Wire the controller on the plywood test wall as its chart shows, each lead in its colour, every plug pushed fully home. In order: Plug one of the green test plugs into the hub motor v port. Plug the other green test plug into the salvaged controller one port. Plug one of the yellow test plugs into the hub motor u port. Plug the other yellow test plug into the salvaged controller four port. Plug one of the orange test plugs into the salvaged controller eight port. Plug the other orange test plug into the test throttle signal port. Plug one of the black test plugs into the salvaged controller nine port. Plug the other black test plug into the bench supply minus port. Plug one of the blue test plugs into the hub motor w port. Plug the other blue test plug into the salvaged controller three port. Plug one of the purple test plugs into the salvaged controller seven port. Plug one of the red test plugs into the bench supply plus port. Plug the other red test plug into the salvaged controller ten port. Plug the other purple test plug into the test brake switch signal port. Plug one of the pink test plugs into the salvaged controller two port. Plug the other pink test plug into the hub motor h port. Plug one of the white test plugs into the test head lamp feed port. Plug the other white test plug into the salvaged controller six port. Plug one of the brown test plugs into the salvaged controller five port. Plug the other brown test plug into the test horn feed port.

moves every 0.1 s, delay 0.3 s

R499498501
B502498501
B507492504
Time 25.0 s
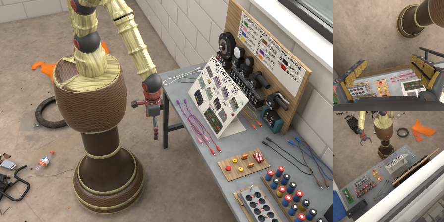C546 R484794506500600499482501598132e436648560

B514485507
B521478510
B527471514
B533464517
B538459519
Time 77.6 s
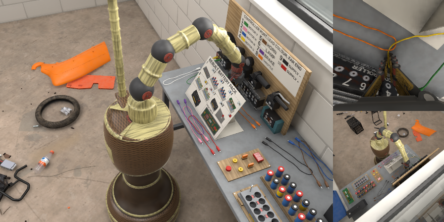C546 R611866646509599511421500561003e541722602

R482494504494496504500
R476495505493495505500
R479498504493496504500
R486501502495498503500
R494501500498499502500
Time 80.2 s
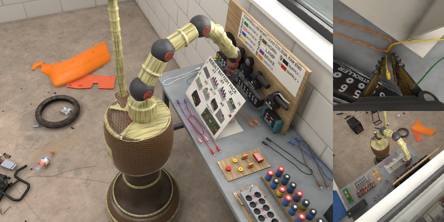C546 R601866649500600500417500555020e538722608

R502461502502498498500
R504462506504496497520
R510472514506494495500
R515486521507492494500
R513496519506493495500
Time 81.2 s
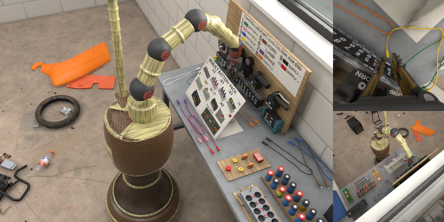C546 R607847658510599511411503545026e532712604

hold
hold
hold
R500498498500500500481
hold
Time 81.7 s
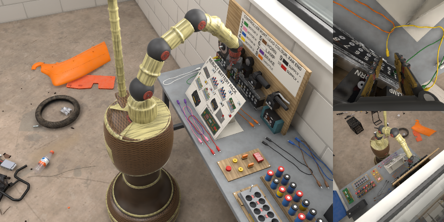C546 R607847658510599512411504545040e532712604

hold
hold
hold
hold
hold
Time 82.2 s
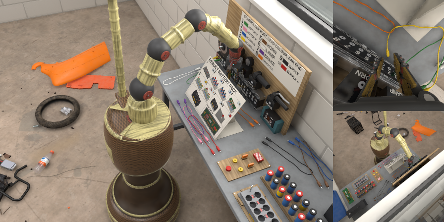C546 R607847658510599512411504545030e532712604

hold
R500501494500498499500
R501506489499497497500
R500516489
R500524494
R500528499
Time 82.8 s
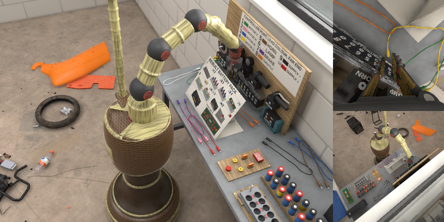C546 R607847657511599512410505544021e532712604

R502526503
R502520505
R502513506
R501510503
R500509500
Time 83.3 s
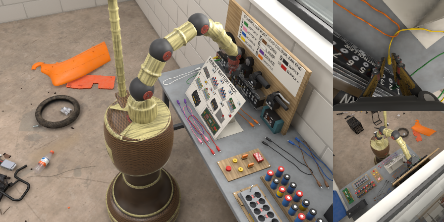C546 R608861656512599511410506543021e536718606

R499506499
hold
R499501499500500499486
hold
hold
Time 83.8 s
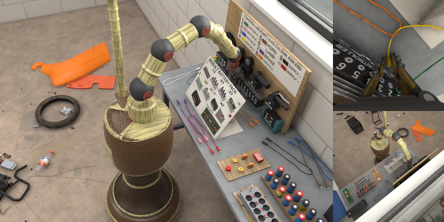C546 R609865657512599511410506543021e538723608

hold
hold
hold
hold
hold
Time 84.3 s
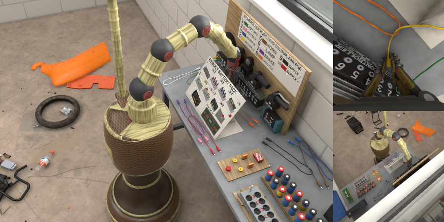C546 R609865657512599511410507543014e538723609

hold
hold
R497495497
R494488496
R492475495500503500500
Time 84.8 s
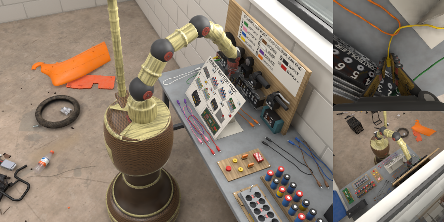C546 R609865657513599511410507543013e538723609

R492465494501509501500
R496466493501519502500
R500474492502529502500
R502480492502534502500
R502482492502534502500
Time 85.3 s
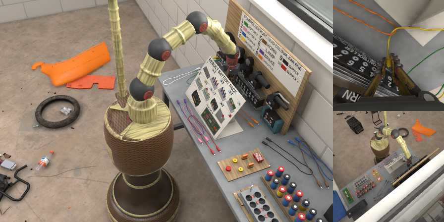C546 R606855656514598511414506551013e534716606

R502490493502530501500
R502500494502525501500
R502509496501515500500
R502511498
R500508499
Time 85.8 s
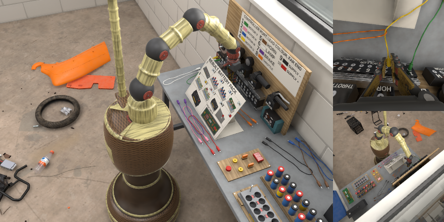C546 R607848652516599507458500591013e530711603

hold
hold
hold
hold
hold
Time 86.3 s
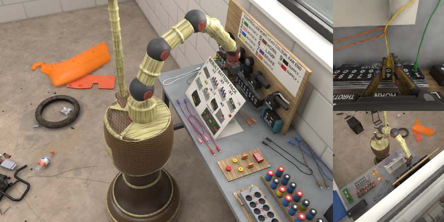C546 R608852652517598506463500593013e532713604

R500498498
hold
hold
hold
R504498501
R508498502501501501500
